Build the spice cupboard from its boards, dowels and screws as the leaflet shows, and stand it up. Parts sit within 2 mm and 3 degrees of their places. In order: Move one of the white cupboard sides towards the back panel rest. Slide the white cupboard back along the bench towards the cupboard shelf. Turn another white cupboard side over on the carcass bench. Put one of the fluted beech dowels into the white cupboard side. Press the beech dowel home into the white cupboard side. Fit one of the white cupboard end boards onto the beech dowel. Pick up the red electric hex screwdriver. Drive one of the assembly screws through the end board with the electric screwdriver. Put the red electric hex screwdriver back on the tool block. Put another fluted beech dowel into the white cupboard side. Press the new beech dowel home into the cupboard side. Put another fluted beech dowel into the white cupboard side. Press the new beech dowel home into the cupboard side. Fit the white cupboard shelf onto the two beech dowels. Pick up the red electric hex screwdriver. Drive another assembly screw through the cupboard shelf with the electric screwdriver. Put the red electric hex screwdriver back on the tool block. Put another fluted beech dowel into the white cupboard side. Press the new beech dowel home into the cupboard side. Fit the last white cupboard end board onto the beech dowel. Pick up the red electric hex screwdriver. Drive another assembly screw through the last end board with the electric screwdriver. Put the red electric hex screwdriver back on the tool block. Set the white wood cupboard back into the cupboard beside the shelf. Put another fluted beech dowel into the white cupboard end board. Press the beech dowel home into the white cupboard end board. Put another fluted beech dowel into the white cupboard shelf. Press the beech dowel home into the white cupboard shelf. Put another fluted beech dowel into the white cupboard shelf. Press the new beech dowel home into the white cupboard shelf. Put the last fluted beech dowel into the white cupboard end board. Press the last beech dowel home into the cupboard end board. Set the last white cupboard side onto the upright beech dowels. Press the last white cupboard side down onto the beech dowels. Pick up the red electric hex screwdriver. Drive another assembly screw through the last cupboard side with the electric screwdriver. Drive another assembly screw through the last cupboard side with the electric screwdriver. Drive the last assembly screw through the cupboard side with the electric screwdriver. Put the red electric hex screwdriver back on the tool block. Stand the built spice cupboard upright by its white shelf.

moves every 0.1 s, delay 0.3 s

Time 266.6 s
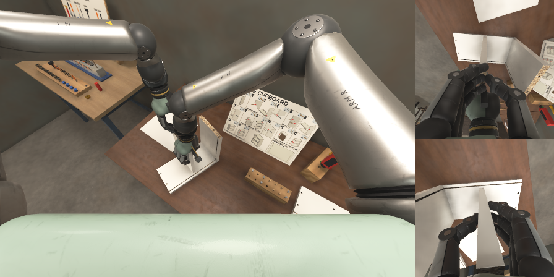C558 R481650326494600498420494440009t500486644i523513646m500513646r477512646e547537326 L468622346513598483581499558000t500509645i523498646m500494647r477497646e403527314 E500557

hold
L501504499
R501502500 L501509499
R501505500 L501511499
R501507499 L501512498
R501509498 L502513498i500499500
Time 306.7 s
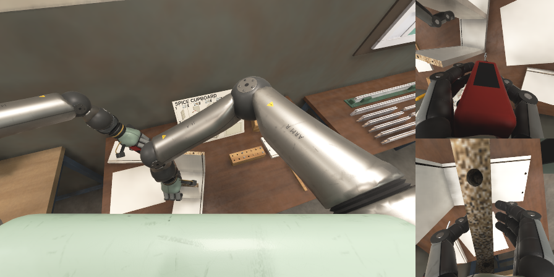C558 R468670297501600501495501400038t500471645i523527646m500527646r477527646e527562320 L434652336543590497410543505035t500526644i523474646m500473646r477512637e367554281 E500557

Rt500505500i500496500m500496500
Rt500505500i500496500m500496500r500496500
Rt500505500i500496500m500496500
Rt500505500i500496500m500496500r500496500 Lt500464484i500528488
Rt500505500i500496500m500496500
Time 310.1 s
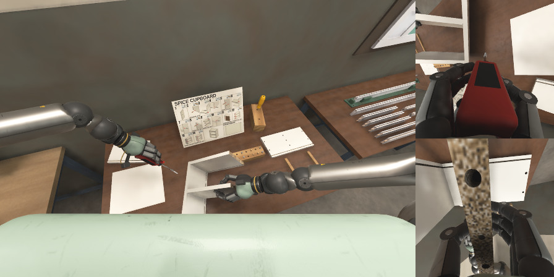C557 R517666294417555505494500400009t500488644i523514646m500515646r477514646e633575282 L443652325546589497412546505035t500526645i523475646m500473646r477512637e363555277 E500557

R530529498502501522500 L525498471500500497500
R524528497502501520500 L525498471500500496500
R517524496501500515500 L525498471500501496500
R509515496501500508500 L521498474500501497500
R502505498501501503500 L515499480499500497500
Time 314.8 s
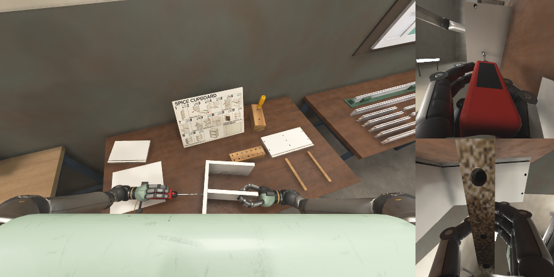C557 R541685293400500506494501400009t500488644i523515646m500514646r477514645e624605266 L452693299600501503499600501035t500527645i523475645m500474646r477512637e383608264 E500557

hold
hold
hold
L500493509500505503500
L501488517500509505500
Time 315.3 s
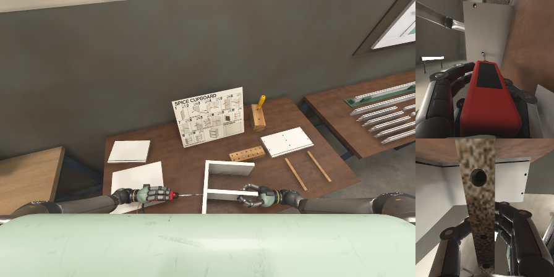C557 R540685293400500506494501400009t500488644i523515646m500515646r477514645e623605266 L453695298600497504502600501035t500527645i523475645m500474646r477512637e388614262 E500557

R500503499 L502491514500507504500
L504497503
R499502498t500535477i500477489 L507498498
L509498498500500500500
L510499499t500462481m500529488
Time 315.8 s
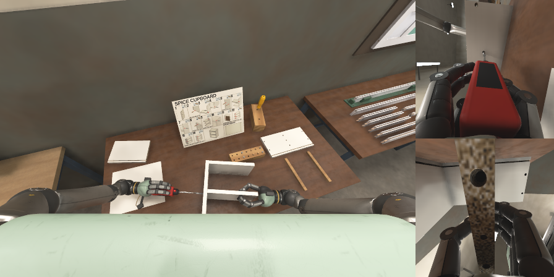C557 R540685293400500505495501400009t500488644i523515646m500515646r477514645e623605265 L453692303600502495498600501035t500527645i523475645m500474646r477512637e386609269 E500557

R498503499 L510499499
L512499499
L513499498
R497503499 L512498499
R496503499 L512498499
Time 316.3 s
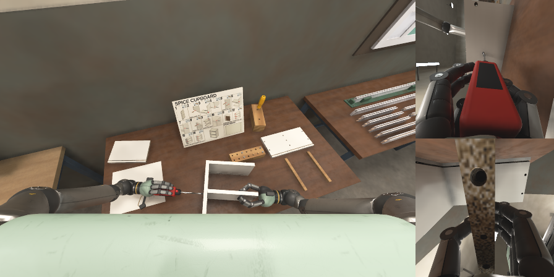C557 R541685293400500506494501400009t500488644i523515646m500514646r477514645e624605265 L456692302600502495498600501035t500526645i523475645m500474646r477512637e386609270 E500557

R495502499
Rt500536474i500478490r500480491 L512499498t500460477i500524493m500526492
hold
R494503499 L512499499
L512499499
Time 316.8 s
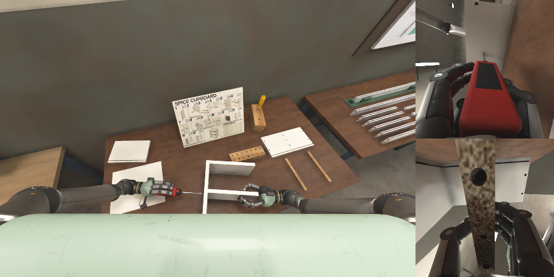C557 R541685293400500506494501400009t500488644i523515646m500514646r477514645e624605266 L457692303600502495498600500035t500526645i523474645m500473645r477512637e386609270 E500557

hold
L511499499
L511499499
L511499499
L511499499
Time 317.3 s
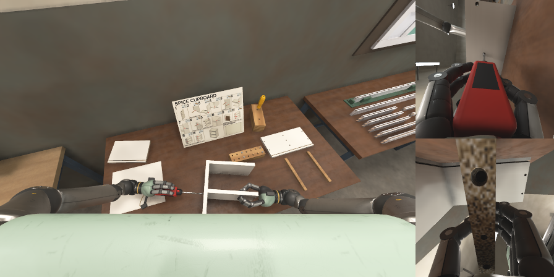C557 R541685293400500506494501400009t500488644i523515646m500515646r477514645e623605266 L458692302600502495498600500035t500524644i523473646m500472646r477512637e387609270 E500557

L511499499
L511499499
L511499499
L511499499
L511499499
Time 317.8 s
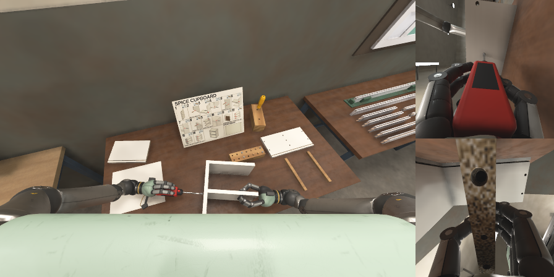C557 R541685293400500506494501400009t500488644i523515646m500515646r477514645e623605266 L459692302600502495498600499035t500524644i523472646m500472646r477512637e387609270 E500557

L511499499
L511499499
L511499499t500463479
L511499499
L511499499
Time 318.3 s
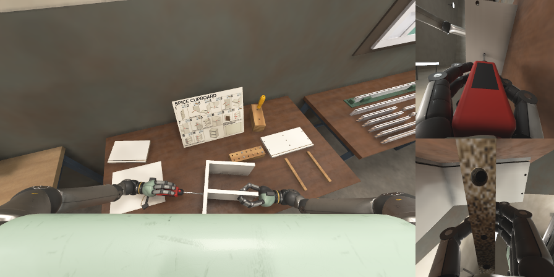C557 R541685293400500506494501400009t500488644i523515646m500515646r477514645e623605266 L460692302600502495498600499035t500524644i523472646m500472646r477512637e387609270 E500557

L511499499
L511499499
L511499499
L511499499
L511499499
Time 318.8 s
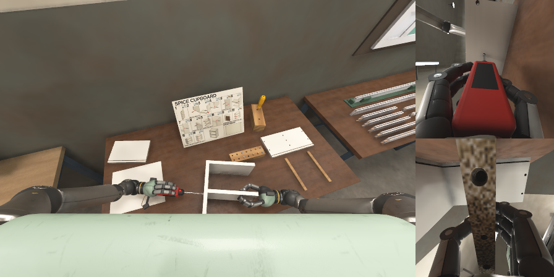C557 R541685293400500506494501400009t500488644i523515646m500515646r477514645e623605266 L460692302600502495498600499035t500524644i523472646m500472646r477512637e387609271 E500557

L511499499
L511499499
L511499499
R494502499 L511499499
L511499499
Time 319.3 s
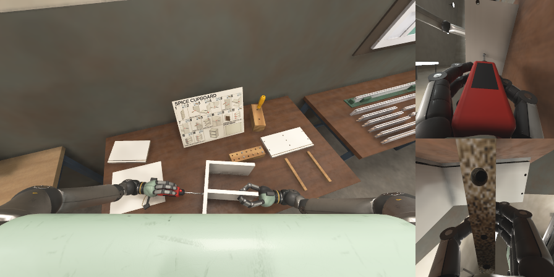C557 R541685293400500506494501400009t500488644i523515646m500515646r477514645e623605266 L461692302600502495498600498035t500524644i523472646m500472646r477512637e387609271 E500557

L511499499
L511499499
L511499499
L511499499
L512499499
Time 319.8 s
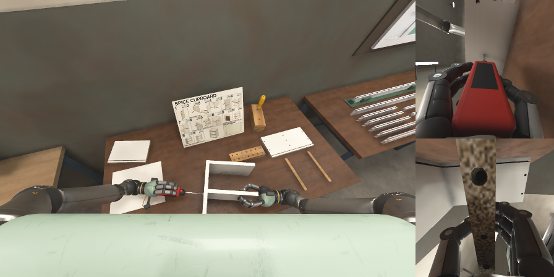C557 R541685293400500506494501400009t500488644i523515646m500515646r477514645e624605266 L462692302600502495498600498035t500524644i523472646m500472646r477512637e387610271 E500557

hold
L511499499
L512499499
hold
L512499499
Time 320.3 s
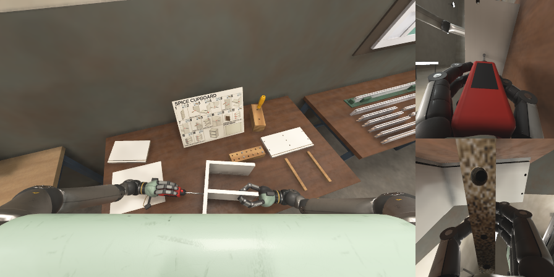C557 R541685293400500506494501400009t500488644i523515646m500515646r477514645e624605266 L463692302600502495498600498035t500524644i523472646m500472646r477512637e387610271 E500557

hold
L512499499
hold
hold
L512498499
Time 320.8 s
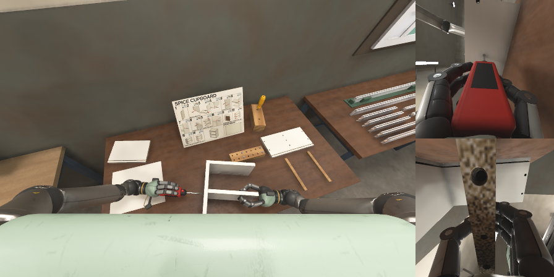C557 R541685293400500506494501400009t500488643i523515646m500515646r477514645e624605266 L463692302600502495498600497035t500524644i523472646m500472646r477512637e387610271 E500557

hold
L512499499
hold
hold
hold
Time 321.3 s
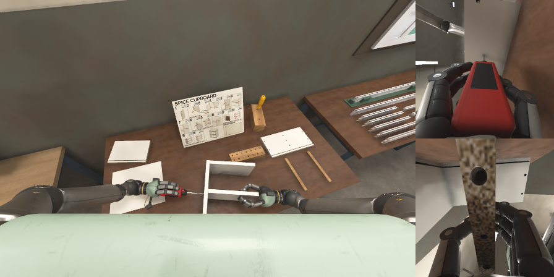C557 R541685293400500506494501400009t500488643i523515646m500515646r477514645e624605266 L464692302600502495498600497035t500524644i523471646m500472646r477512637e387610271 E500557

hold
hold
hold
hold
L503499500500499500500
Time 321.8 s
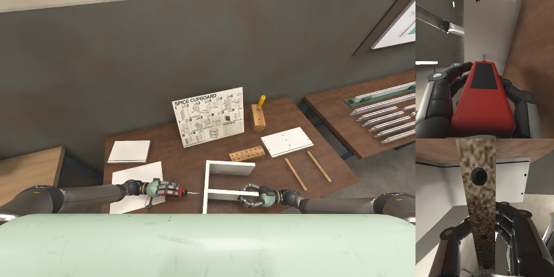C557 R541685293400500506494501400009t500488643i523515646m500515646r477514645e623605266 L464692302600502495498600497035t500524644i523471646m500472646r477512637e387610271 E500557

L497499501497499500500
L488499501498500501500
L479499501500500501500
L474500501
L478500500
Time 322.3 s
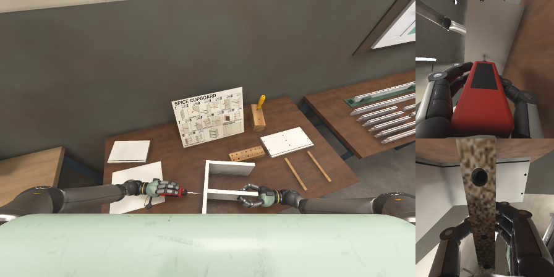C557 R540685293400500505495501400009t500488644i523515646m500515646r477514645e623605266 L463692302600501495498599490035t500524644i523472646m500472646r477512637e387610271 E500557

L490499500
hold
hold
L500499499
hold
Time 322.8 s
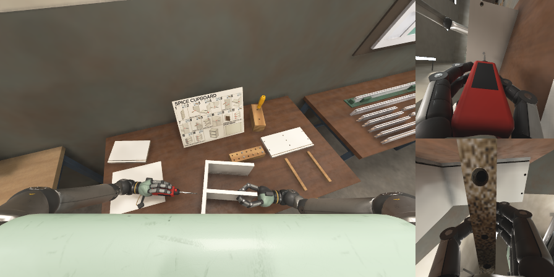C557 R539685293400500506494501400009t500488643i523515646m500515646r477514645e623605266 L455692303600502495497600491035t500524644i523472647m500471646r477512637e386609270 E500557

L499500499
hold
hold
hold
R494491501499500493500 L489495503501500503500
R488479501499500487500 L479490508501500507500
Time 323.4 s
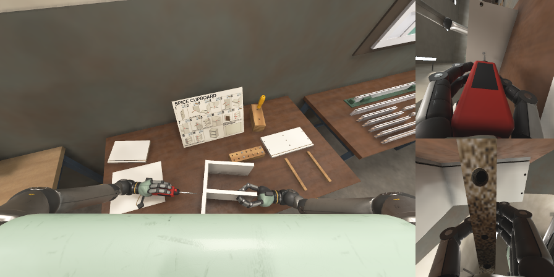C557 R539685293400500506494501400009t500488643i523515646m500515646r477514645e623605266 L454692303600502495497600491035t500524644i523472647m500471646r477512637e386609270 E500557

R481472502499501484500 L477480517502500514500
R478472500499501483500 L482472523503500521500
R475471500499500482500 L483465527504500527500e463429511
R471472500499500480500e513469503 L484461528504501530500e469434499
R467473500499500478500 L484457530504502532500e477443495
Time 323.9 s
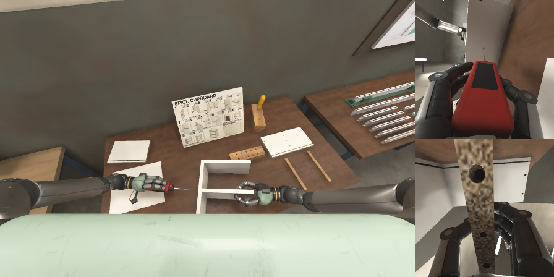C557 R534678294402519506494500400009t500488643i523515646m500515646r477514645e630592272 L447687308598517496482598493035t500524644i523472647m500471646r477512637e378599272 E500557

R465475500499500477500 L483456532504503533500
R463478500498500478500 L483457533504503533500
R461481500498500478500 L484460533503503532500
R460485500499500478500e460500557 L487465529502502527500
R460489500499500478500e443496570 L491475520502501519500
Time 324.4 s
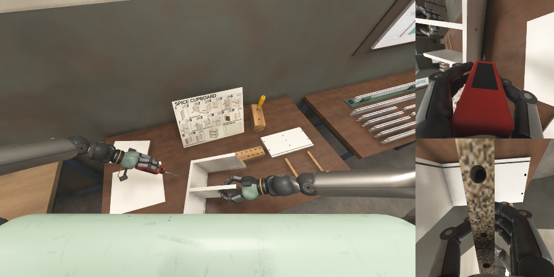C557 R517666295417555505494500400009t500488644i523515646m500515646r477514645e635577277 L437667325573569498431573501035t500524644i523472647m500471646r477512637e363566273 E500557

R460492501499500479500e426490573 L495483512501501513500
R461496500499500480500 L497492505
R462498500499500481500
R462501500499500480500 L501498498
R462504500499500480500
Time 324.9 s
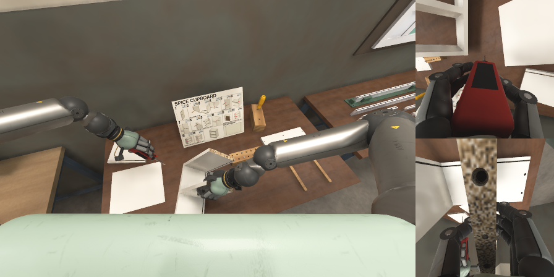C558 R496662295446584503495500400009t500488644i523515646m500515646r477514646e610575307 L431654336542591499409542505035t500524644i523472647m500471646r477512637e364556278 E500557

R463507500499501479500
R463510500499501479500
R468510499499500482500
R475508499499500486500
R486503499500500492500
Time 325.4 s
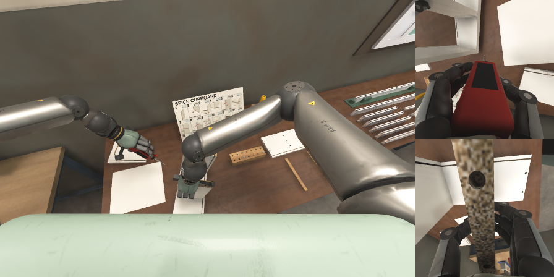C558 R477666296483598501494500400009t500488644i523515646m500515646r477515646e557569325 L432654336542591499409542505035t500524644i523472647m500471646r477512637e365556278 E500557

hold
R502497499501500500500
hold
hold
hold
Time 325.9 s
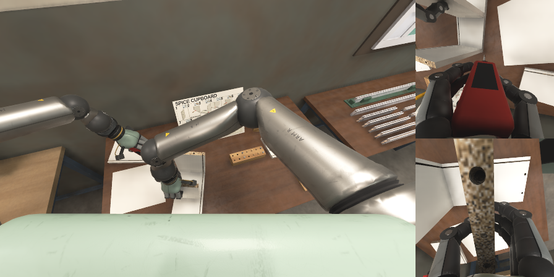C558 R468670297501600500494500400009t500488644i523515646m500515646r477515646e531570320 L432654336542591499409542505035t500524644i523472647m500471646r477512637e366556279 E500557

R501499499t500533479i500480492m500480492r500481492
R501499498t500516492i500491497m500491497r500491497
Rt500499500i500500501m500499500r500499500
Ri500501500m500501500r500501500
hold
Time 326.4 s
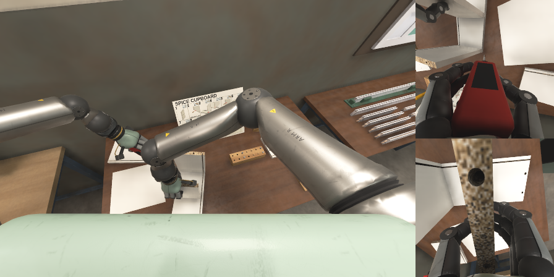C558 R468670297501600500494500400009t500488644i523515646m500515646r477515646e531570320 L432654336542591499409542505035t500524644i523472647m500471646r477512637e366556279 E500557

Rt500501499i500501499m500501499r500501499
Rt500500499i500502499m500502499r500502499
Rt500494500i500506500m500506500r500506500
Rt500488500i500509500m500510500r500510500
Rt500485501i500510501m500510501r500510501
Rt500489501
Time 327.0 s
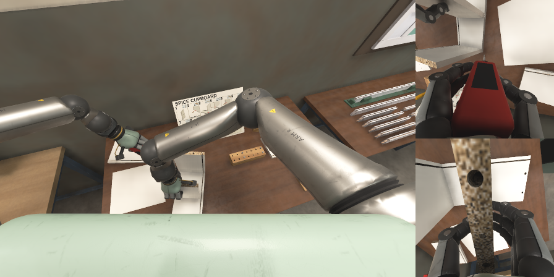C558 R468670297501600500494500400015t500484644i523517646m500517646r477517646e531570320 L432654336542591499409542505035t500524644i523472647m500471646r477512637e366556279 E500557

Rt500494500
Rt500498500m500501500
hold
hold
R501490499 L502488499
R501479499e498484503 L504475500
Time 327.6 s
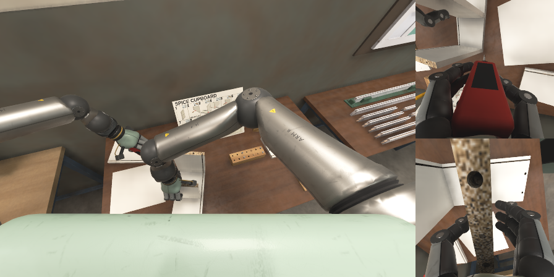C558 R468670297501600500494500400040t500471645i523528647m500528647r477528646e531570320 L432654336542591499409542505035t500524644i523472647m500471646r477512637e366556279 E500557

R501468499e497468505 L506460502
R501461498e499463505 L508450503
R502456498e497456504 L509443504
R504454500e499448501 L512442506e501482505
R512455505e511451502 L524457513e509483520
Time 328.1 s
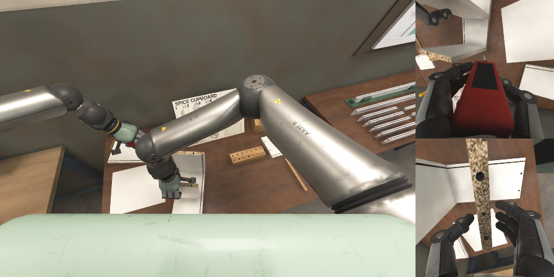C558 R468660297500600501494501400039t500471645i523528647m500528647r477528647e530562321 L433642337542591499409542505035t500524644i523472647m500471646r477512637e365553278 E500557

R523458512e524453503 L536479521
R537473521e536463505 L534514519
R544490526e543481507 L524541513
R541506524e539499507 L513551506
R533517519e531508506 L507545502501500500500
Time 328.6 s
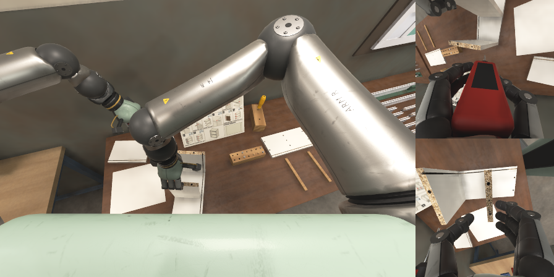C557 R477636303501600501494501400039t500471645i523528647m500528647r477528647e540533324 L447624345542591499409542505035t500524644i523472647m500471646r477512637e371545289 E500557

R523519512 L503533499
R513515505 L502520498
R507508501 L501509499
hold
hold
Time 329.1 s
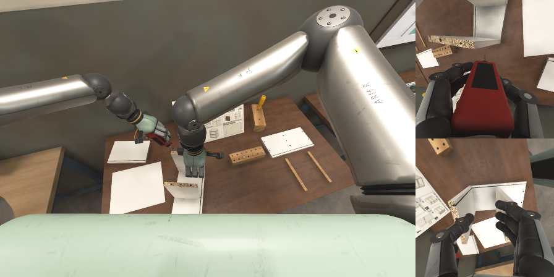C558 R492642311500600500494500400039t500471645i523528647m500528647r477528647e554534325 L451645347542591499409542505035t500524644i523472647m500471646r477512637e374553293 E500557

hold
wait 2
L502497498
hold
R501499499
hold
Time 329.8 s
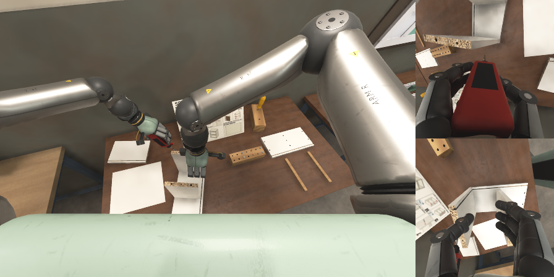C558 R493644312501600500494500400039t500471645i523528647m500528647r477528647e555535326 L451647347542591499409542505035t500524644i523472647m500471646r477512637e375555294 E500557

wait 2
B502496498
B506488494
B510478490
B515470486
B518462482
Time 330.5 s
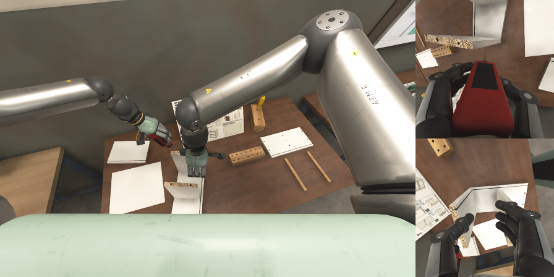C557 R493644312501600500494500400039t500471645i523528647m500528647r477528647e555535327 L452647347542591499409542505035t500524644i523472647m500471646r477512637e376555294 E500557

B521455478
Lt500463480i500526491m500529491 B524449476
B526445474
B527441472
B528438471
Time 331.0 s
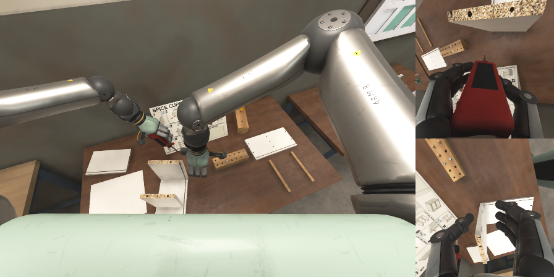C558 R494644312501600500494500400039t500471645i523528647m500528647r477528647e553535325 L452647347542591499409542505035t500524644i523472647m500471646r477512637e373555292 E500557

B528438470
B528438470
B527440471
B526444473
B524448475
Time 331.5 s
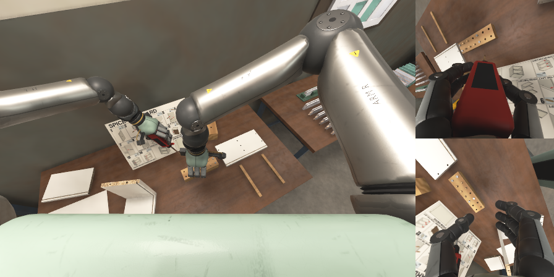C558 R493644312501600500494500400039t500471645i523528647m500528647r477528647e551535325 L452647347542591499409542505035t500524644i523472647m500471646r477512637e371554291 E500557

B522453478
B519459481
B516467484
B512475488
B508484492
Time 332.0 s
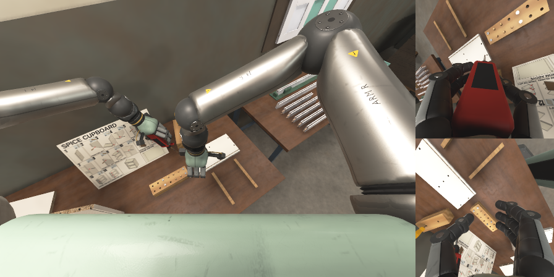C558 R492644312501600500494500400039t500471645i523528647m500528647r477528647e551535325 L451647347542591499409542505035t500524644i523472647m500471646r477512637e371554291 E500557

B504493496
hold
hold
hold
hold
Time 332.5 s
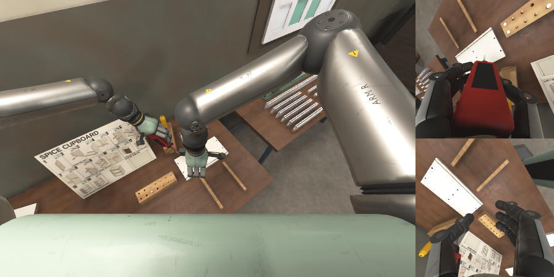C558 R492644311500600500494500400039t500471645i523528647m500528647r477528647e553535326 L451646347542591499409541505035t500524644i523472647m500471646r477512637e373554293 E500557

hold
hold
hold
hold
R509497501501501500500 L497501509499497504500
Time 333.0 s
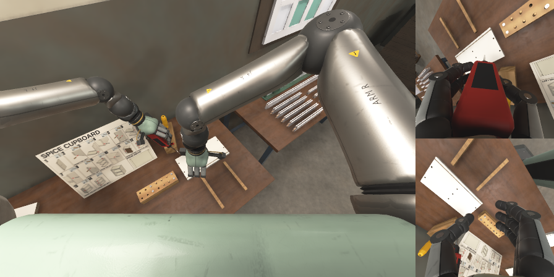C558 R493644312501600500494500400039t500471645i523528647m500528647r477528647e555535326 L451647347542591499409542505035t500524644i523472647m500471646r477512637e375554294 E500557

R520495506502502500500 L494504522498493509500
R534493511502504500500 L491508537497488515500
R544491515503505499500 L489511547496484520500
R551490517503506499500 L488511549497483521500
R553489518504506499500e548488490 L488510545499484519500
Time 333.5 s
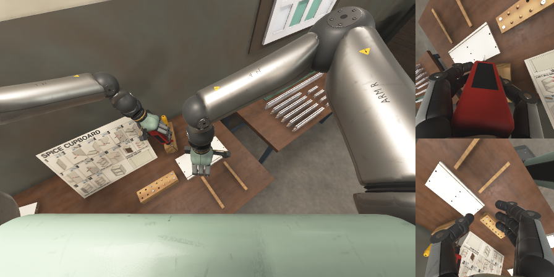C557 R499642314501600502492502400039t500471645i523528647m500528647r477528647e560534327 L449649354534594500406534497035t500524644i523472647m500471646r477512637e380554299 E500557

R554488517504506499500e549485485 L489507532501488515500
R553488516504506499500 L492503519501492510500
R553487516505507499500 L495500508501496505500
R553487517504507499500 L499498502501499502500
R554488518504506499500
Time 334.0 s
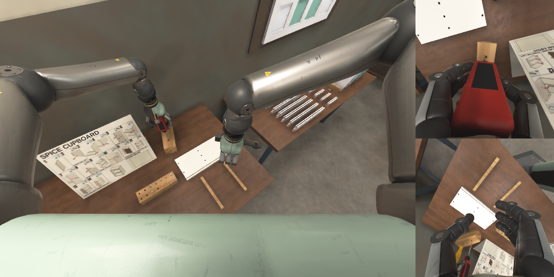C558 R529636325503600509480509403039t500471645i523528647m500528647r477528647e589527318 L441655377501600501405502469035t500524644i523472647m500471646r477512637e404555318 E500557

R555489519504506499500e543496470 L500498499
R556489519504506499500
R554488519505507499500
R554488518505507499500
R552488517504506499500e530504468
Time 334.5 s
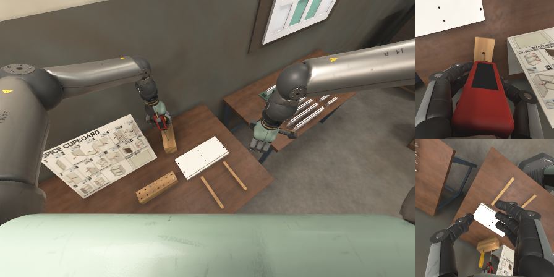C558 R555631335505599515469516406039t500471645i523528647m500528647r477528647e611525306 L441655378500600501405500469035t500524644i523472647m500471646r477512637e406555319 E500557

R546489515504505500500e523504472
R538491513504505500500e517505478
R527493509503504499500
R518495505
R508497502
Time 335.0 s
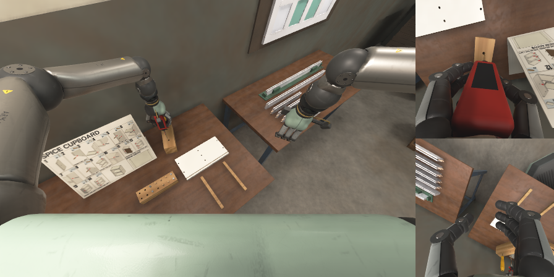C558 R582625345507597522459523412039t500471645i523528647m500528647r477528647e630527288 L441656378500600501405500469035t500524644i523472647m500471646r477512637e405555319 E500557

hold
hold
hold
hold
L499498498
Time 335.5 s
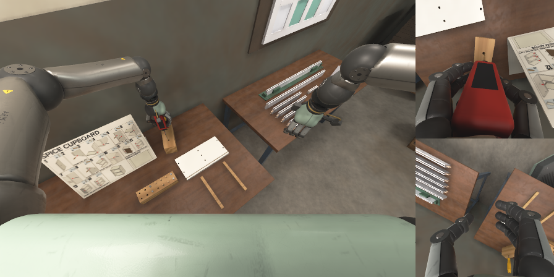C558 R589624348508597524457525413039t500471645i523528647m500528647r477528647e633529283 L441656378500600501405500469035t500524644i523472647m500471646r477512637e405555319 E500557

R498499498
hold
L499499499
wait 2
L502502497501499500500
L503506497
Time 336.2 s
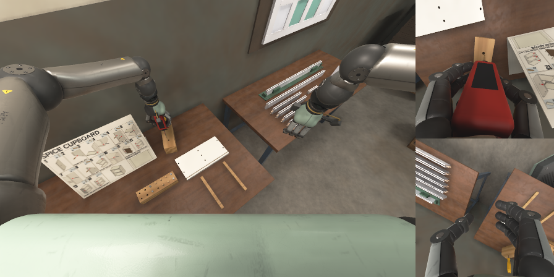C558 R589624347508597524457525413039t500471645i523528647m500528647r477528647e633529283 L440656378500600502405500469035t500524644i523472647m500471646r477512637e405555319 E500557

L502508497
L500507498
L499507498
L500506499
L500505499t500464481m500529490e505503501
